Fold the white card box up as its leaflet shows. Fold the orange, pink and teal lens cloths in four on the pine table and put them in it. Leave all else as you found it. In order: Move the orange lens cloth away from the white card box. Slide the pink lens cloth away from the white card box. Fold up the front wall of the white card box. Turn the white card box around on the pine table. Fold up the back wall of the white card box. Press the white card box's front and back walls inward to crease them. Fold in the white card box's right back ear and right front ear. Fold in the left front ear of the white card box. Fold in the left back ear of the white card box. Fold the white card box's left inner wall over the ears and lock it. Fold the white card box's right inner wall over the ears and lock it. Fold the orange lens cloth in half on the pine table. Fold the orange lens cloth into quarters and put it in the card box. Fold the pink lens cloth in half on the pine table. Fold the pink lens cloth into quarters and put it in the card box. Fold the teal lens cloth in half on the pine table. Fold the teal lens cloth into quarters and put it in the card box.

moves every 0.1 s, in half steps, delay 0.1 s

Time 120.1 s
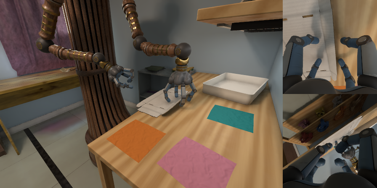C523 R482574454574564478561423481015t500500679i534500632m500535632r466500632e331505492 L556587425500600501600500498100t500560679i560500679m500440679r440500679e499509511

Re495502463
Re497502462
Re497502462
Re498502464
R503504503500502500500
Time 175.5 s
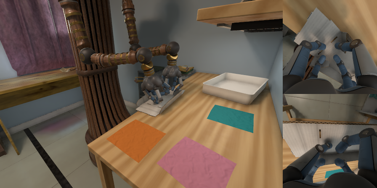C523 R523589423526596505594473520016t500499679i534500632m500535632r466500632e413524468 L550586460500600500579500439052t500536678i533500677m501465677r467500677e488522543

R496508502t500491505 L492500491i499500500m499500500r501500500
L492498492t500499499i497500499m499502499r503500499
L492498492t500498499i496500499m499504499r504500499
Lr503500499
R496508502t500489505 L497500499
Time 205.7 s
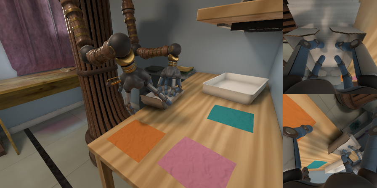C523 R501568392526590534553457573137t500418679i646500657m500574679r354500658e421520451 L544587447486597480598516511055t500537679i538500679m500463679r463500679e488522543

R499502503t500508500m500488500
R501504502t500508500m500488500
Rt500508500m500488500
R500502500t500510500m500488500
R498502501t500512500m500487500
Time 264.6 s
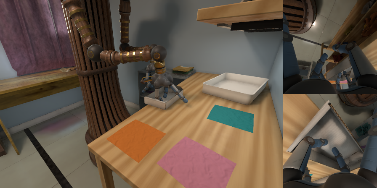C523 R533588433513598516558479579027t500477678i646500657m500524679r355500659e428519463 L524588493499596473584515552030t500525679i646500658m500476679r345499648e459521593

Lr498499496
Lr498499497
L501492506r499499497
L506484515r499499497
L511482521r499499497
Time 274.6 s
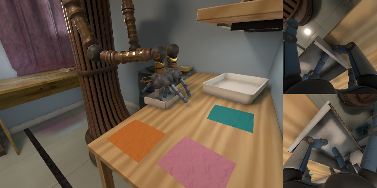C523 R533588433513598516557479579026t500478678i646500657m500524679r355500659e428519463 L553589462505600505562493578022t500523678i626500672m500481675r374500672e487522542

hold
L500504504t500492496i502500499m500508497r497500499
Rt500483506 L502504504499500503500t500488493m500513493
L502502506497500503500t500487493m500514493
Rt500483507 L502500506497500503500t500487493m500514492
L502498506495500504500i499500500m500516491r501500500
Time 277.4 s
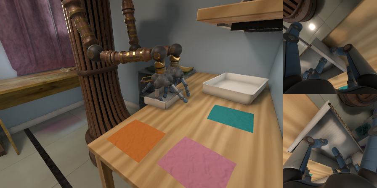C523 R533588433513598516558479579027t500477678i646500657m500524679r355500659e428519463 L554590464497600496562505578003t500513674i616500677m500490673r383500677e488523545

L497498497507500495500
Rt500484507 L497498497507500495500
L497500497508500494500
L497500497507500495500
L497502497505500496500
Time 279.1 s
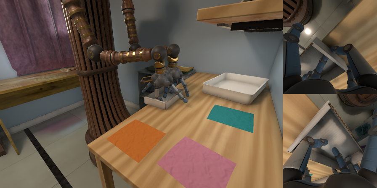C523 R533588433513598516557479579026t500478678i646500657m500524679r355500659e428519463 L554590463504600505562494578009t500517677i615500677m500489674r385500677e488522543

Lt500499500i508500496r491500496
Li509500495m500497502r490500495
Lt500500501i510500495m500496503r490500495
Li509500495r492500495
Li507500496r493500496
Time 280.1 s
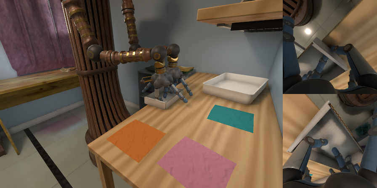C523 R533588433513598516557479579026t500478678i646500657m500524679r355500659e428519463 L554589463504600504562494578011t500518678i637500665m500487676r363500665e488522543

L500494500i509500493r491500492
L500494500i504500496m500493503
L500490500498500501500m500494502
L501488502497500503500i502500498m500497501
L501486502497500503500i503500497m500500499
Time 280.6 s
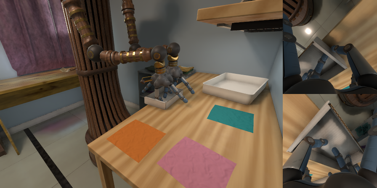C523 R533588433513598516558479579026t500478678i646500657m500524679r355500659e428519463 L554587463503600503562496579021t500520679i642500661m500479679r354500657e488522543

L501482502496500502500i503500497m500501500
L499482503496500502500i505500496m500501500
L499480503m500501500
L500478500499500503500i504500496
L502476499i501500499
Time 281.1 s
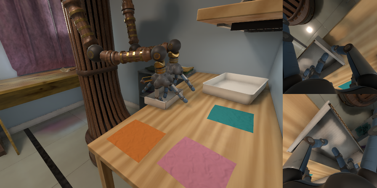C523 R533588433513598516557479579026t500478678i646500657m500524679r355500659e428519463 L554582464501600501562499579020t500520679i646500657m500480679r354500657e488522543

Rt500484506 L502476499498500501500
L502480499498500501500
L503484501499500503500
L506488504
L509492507498500501500
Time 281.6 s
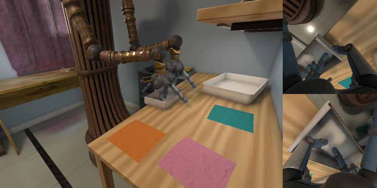C523 R533588433513598516557479579026t500478678i646500657m500524679r355500659e428519463 L555577464499600500562501579020t500520679i646500657m500480679r354500657e489522542

Rt500484507 L511494510
L513496514
L509498511
L504502505
L500508500
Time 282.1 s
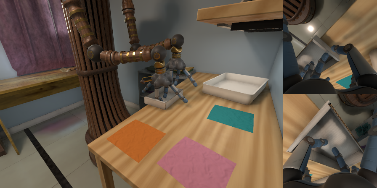C523 R533588433513598516557479579026t500478678i646500657m500524679r355500659e428519463 L558577466499600499562501579020t500520679i646500657m500480679r354500657e489522543

L498510501
L498506501
L498502501
hold
hold
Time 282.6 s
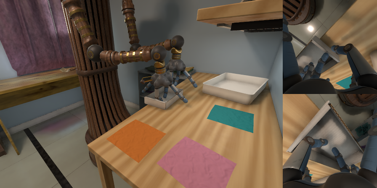C523 R533588433513598516557479579026t500478678i646500657m500524679r355500659e428519463 L558578466499600499562501579020t500520679i646500657m500480679r354500657e489522543

hold
L500502500
L500506500
L498508501
L499508503
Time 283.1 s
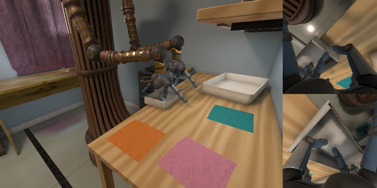C523 R533588433513598516557479579026t500478678i646500657m500524679r355500659e428519463 L558578466499600498562502578019t500520679i646500657m500481678r354500657e489522543

hold
L499508503m500498502
L499510503
hold
hold
Lm499496503
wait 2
Lm499495504
hold
Lm499494504
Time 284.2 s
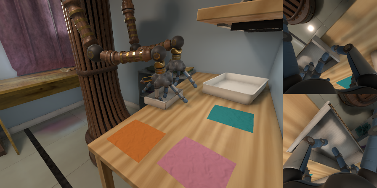C523 R533588433513598516557479579026t500478678i646500657m500524679r355500659e428519463 L558578466499600498562502578018t500520679i646500657m500482678r354500657e489522543

hold
Rt500483507
R494516502t500483508 L500502504m499493504
R494512502499502503500 L500486504
R495508504 L501472502m499493503
R495504504497502503500 L499464498502498499500m500500499
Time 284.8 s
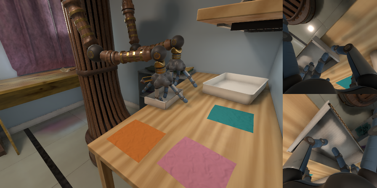C523 R533587433512598515558481579027t500477679i646500657m500524679r355500659e429519463 L558576466499600499562502579024t500520679i646500657m499477682r354500657e489522543

R496502502497502503500 L497466503502496499500m501504498
R498498501497502503500t500487504 L497472512502492499500m501504497
R500498500497502503500t500490502 L496478526502488499500
R502496504495502504500t500495501 L498478540500488500500
R504494505495502504500t500500499 L498480555500488500500
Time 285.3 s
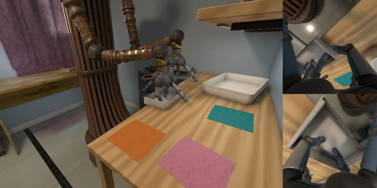C523 R534586433509599512560485578039t500465683i646500657m500524679r355500659e430519463 L558569470500600500556500583020t500520679i646500657m500480679r354500657e488523545

R508494503495502504500t500507497 L496482567502486499500
R512494502493502505500t500511496 L496484576502486499500
R516496502493500505500t500509497 L499486583502486499500
R522496501495500504500t500506498 L500488585503486501500
R526496500495500504500 L500488581503484501500
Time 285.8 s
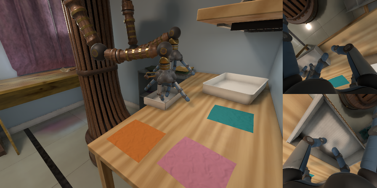C523 R537585433504600506562492578030t500475680i646500657m500524679r355500659e436516463 L558564490501600500545500589020t500520679i646500657m500480679r354500657e482525557

R529496496494500502500 L504490575502484499500
R529498496494500502500 L502492571502486499500
R521498498494500502500 L501492554502488499500
R510498498 L499496529
R502500499 L498498512501498502500
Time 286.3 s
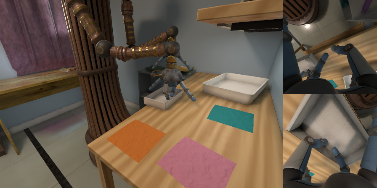C523 R544584432501600502562498579028t500476679i646500657m500524679r355500659e444513462 L560561508501600501533499594020t500520679i646500657m500480679r354500657e478525565

R499500498500500500500 L497498508501498502500
R499498498 L499498507
R501498497 L499498507
L497498508499498498500
R500498500 L497500508
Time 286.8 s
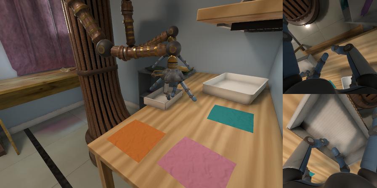C523 R545585432501600502562498579028t500476679i646500657m500524679r355500659e445512461 L560561510500600501532499595020t500520679i646500657m500480679r354500657e478525565

R500498500 L498500510500498500500
R502498499 L499496509e508500508
R501498497498500501500 L499496507500498500500e508500509
L497498508e507500512
R499500498 L493502509500498500500e507498517
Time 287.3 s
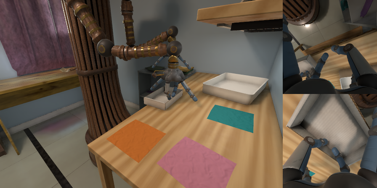C523 R546584432500600501562499579028t500476679i646500657m500524679r355500659e446512461 L560561512500600501530499595020t500520679i646500657m500480679r354500657e478525568

R499500498 L493502509e509498520
R499498498 L498498510500498500500e513498520
R500498500 L501494508500498500500e518498516
R503498497 L504492514502496499500e518498523
R508500494 L506492534501492497500e515496539
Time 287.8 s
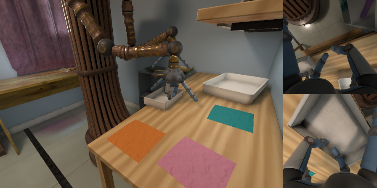C523 R547584431500600501562499579028t500476679i646500657m500524679r355500659e447511461 L560561515500600501528499596020t500520679i646500657m500480679r354500657e482525575

R515498489 L507492556499488498500e505494548
R519498488 L504492566498486501500e497494545
R516498487 L506492565500486500500
R514498487 L506494560500488500500
R516498487 L505496557500488500500
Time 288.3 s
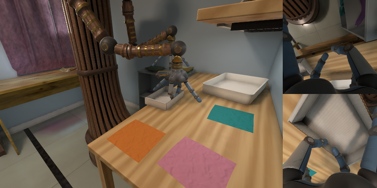C523 R551585428500600501562499579028t500476679i646500657m500524679r355500659e452508459 L563559530501600501517499599020t500520679i646500657m500480679r354500657e482523588

R514498487 L506496554500490500500
R514498487 L507496551500490500500
R512498488 L505496548500490500500
R510498489 L504496544502490499500
R509498490 L504498540502492499500
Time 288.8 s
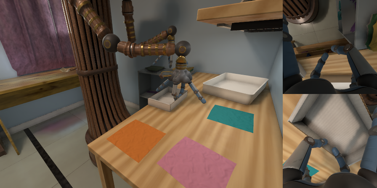C523 R556585425500600501562499579028t500476679i646500657m500524679r355500659e457504456 L565559544500600501507499600020t500520679i646500657m500480679r354500657e479521594

R505498491 L505498531500494500500
R502498495 L501498517500496500500
L498498505
hold
hold
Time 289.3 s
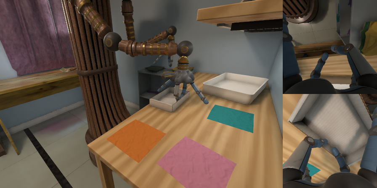C523 R557585423500600501562499579028t500476679i646500657m500524679r355500659e458503455 L566559550500600501503499600020t500520679i646500657m500480679r354500657e478521595

R489484505t500497500m500504500
R480468509
R476458506500506500500t500497500
R473454498501512502500
R470452487501516502500
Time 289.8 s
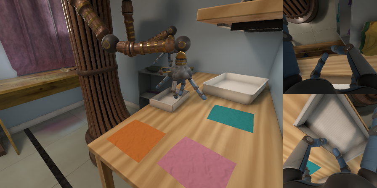C523 R553576424500600501565499576035t500473679i646500657m500527679r355500659e454507457 L566559550500600501503499600020t500520679i646500657m500480679r354500657e478521595

R464456478500518500500
R464470476500520500500
R463486479501522502500
R461494480501524502500
R459498481501526502500
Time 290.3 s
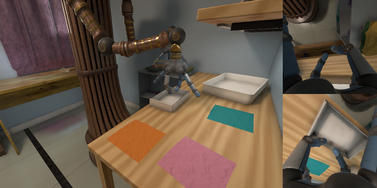C523 R544570419500600501579499561035t500473679i646500657m500527679r355500659e447510457 L566559550500600501503499600020t500520679i646500657m500480679r354500657e478521595

R458500479501528502500
R457498477500528500500
R456498478500528500500
R456496478498528501500
R456498478499530503500
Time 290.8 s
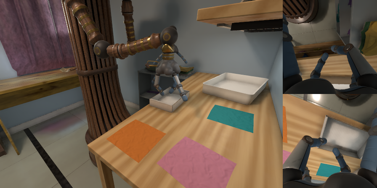C523 R532569413500600501593499538035t500473679i646500657m500527679r355500659e439514458 L566559550500600501503499600020t500520679i646500657m500480679r354500657e478521595

R456498478501530502500
R454498479500530500500
R453498477500530500500
R453498477501530502500
R454498479500532500500
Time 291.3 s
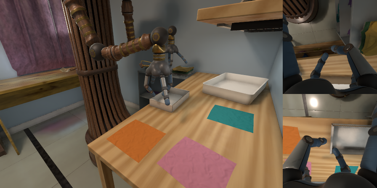C523 R520569407500600501600500509035t500473679i646500657m500527679r355500659e432517459 L566559550500600501503499600020t500520679i646500657m500480679r354500657e478521595

R454498479500532500500
R454500479501530502500
R456498478501528502500
R456500480498528501500
R459498481498530501500
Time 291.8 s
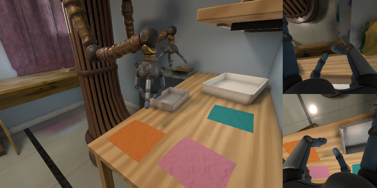C523 R508569401500600501598500480035t500473679i646500657m500527679r355500659e425520460 L566559550500600501503499600020t500520679i646500657m500480679r354500657e478521595

R459498481500528500500
R460498483500526500500
R460500483500526500500
R462500484500526500500
R465500485501524502500
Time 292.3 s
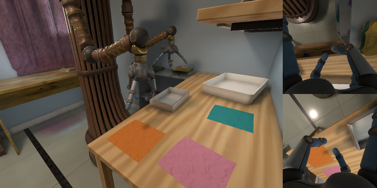C523 R498569397500600501590500455035t500473679i646500657m500527679r355500659e420522461 L566559550500600501503499600020t500520679i646500657m500480679r354500657e478521595

R468498486501522502500
R468498487500522500500
R469500489500520500500
R471500489500518500500
R476498489500516500500
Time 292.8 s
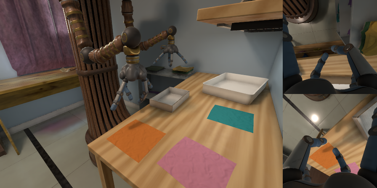C523 R490569393500600501579501438035t500473679i646500657m500527679r355500659e416522462 L566559550500600501503499600020t500520679i646500657m500480679r354500657e478521595

R479498492500514500500
R488500497
hold
hold
hold
R497498499 B503499500
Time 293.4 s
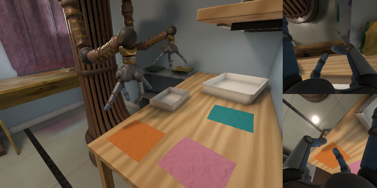C523 R488569392500600501575501434035t500473679i646500657m500527679r355500659e415523462 L566559550500600501503499600020t500520679i646500657m500480679r354500657e478521595

B510494500
B520488500
B531483500
B540479500
B546475500
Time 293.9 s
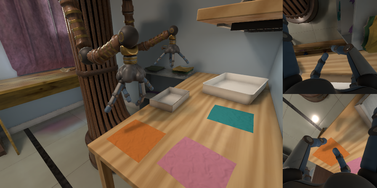C523 R491568381500600501575500434035t500473679i646500657m500527679r355500659e420523448 L570558539501600501503499600020t500520679i646500657m500480679r354500657e483521581

B548473500
B549473500
B546474500
B542477500
B535481500
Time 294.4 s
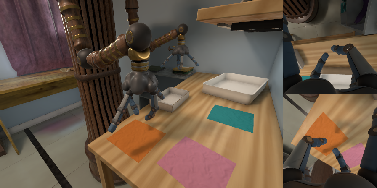C523 R501569353500600501575501434035t500473679i646500657m500527679r355500659e429523421 L580559510500600501503499600020t500520679i646500657m500480679r354500657e493521554

B527485500
B516491500
hold
hold
hold
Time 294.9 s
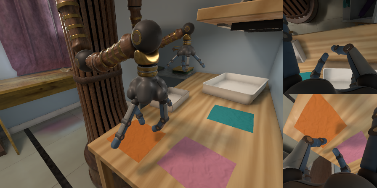C523 R505569342500600501575501434035t500473679i646500657m500527679r355500659e432523413 L584558499500600501503499600020t500520679i646500657m500480679r354500657e496521546

hold
hold
hold
hold
hold
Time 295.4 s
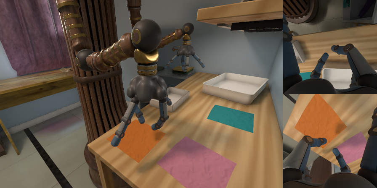C523 R505569342500600501575501434035t500473679i646500657m500527679r355500659e433523413 L584559500500600501503499600020t500520679i646500657m500480679r354500657e496521545

hold
hold
R496508502
R496520502
R494526502500498500500
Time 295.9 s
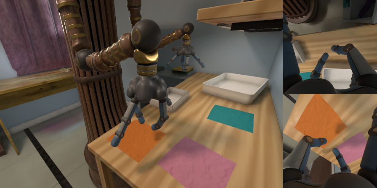C523 R505570343500600501575501434035t500473679i646500657m500527679r355500659e432523413 L584559500500600501503499600020t500520679i646500657m500480679r354500657e496521545

R493528505
R493532505
R495534504499498498500
R496536502
R496536502497498499500
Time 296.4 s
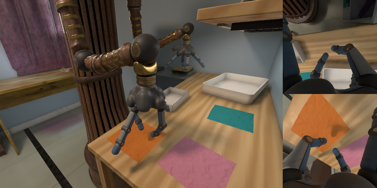C523 R504579344500600501576500435035t500473679i646500657m500527679r355500659e429523414 L584559500500600501503499600020t500520679i646500657m500480679r354500657e496521545

R496534502
R496530502
R497526499
R497520499
R498510501
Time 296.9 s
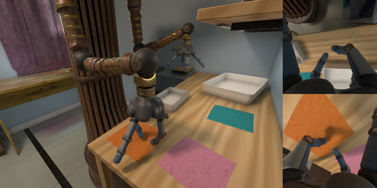C523 R504588344500600500576500436035t500473679i646500657m500527679r355500659e428524415 L584559500500600501503499600020t500520679i646500657m500480679r354500657e496521545

hold
hold
hold
R497500499
R497502499
R498504501
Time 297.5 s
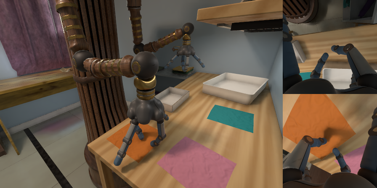C523 R504589344500600500576500436035t500473679i646500657m500527679r355500659e427524415 L584559500500600501503499600020t500520679i646500657m500480679r354500657e496521545

R498504501
R498506501
hold
hold
hold
R498504501
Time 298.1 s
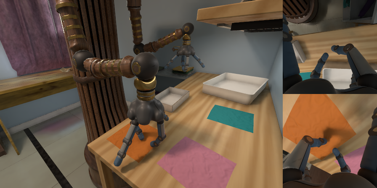C523 R504589344500600500576500436034t500473678i646500657m500527678r355500659e428524415 L584559500500600501503499600020t500520679i646500657m500480679r354500657e496521545

Rt500498501m500501501
hold
Rm501501501
hold
Rt500504501m500496501
hold
Rt500505500m500495500
Rt500505500m500495500
Rt500505500m500495500
Rt500504500m500496500
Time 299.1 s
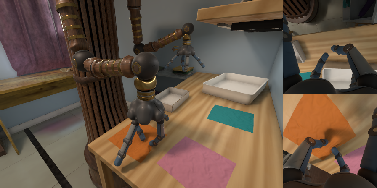C523 R504589344500600500576500436020t500481679i646500657m500520679r355500659e428524415 L584559500500600501503499600020t500520679i646500657m500480679r354500657e496521545

Rt500504500m500495500
Rt500504500m500496500
Rm500496501
R496506500t500503501m500496501
Rt500503501m500496501
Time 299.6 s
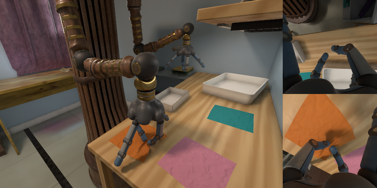C523 R504589344500600500576499436005t500487678i646500657m500512678r355500659e428524415 L584559500500600501503499600020t500520679i646500657m500480679r354500657e496521545

Rt500504501m500496501
R497506499t500504500m500495500
Rt500501500m500495502
R496506500t500506497i498500502m500493496r500500499
R496506502t500512494i493500506m500486491r503500503
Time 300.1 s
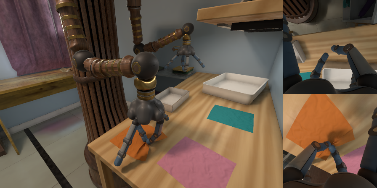C523 R504589343501600500576499436000t500490680i646500657m500506680r355500659e428524415 L584559500500600501503499600020t500520679i646500657m500480679r354500657e496521545

Rt500515491i492500506m500482486r507500506
Ri492500506r508500506
Ri492500506r509500507
Ri492500505m500481488r507500505
Ri492500505r507500505
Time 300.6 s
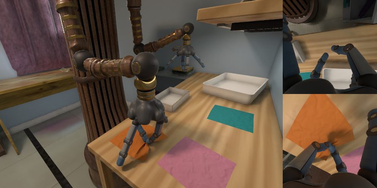C523 R504589344500600500576499436000t500492679i635500666m500506679r366500668e428524415 L584559500500600501503499600020t500520679i646500657m500480679r354500657e496521545

Ri492500505r504500503
Ri492500505r503500502
Ri492500505r501500500
Ri491500504
Ri492500504
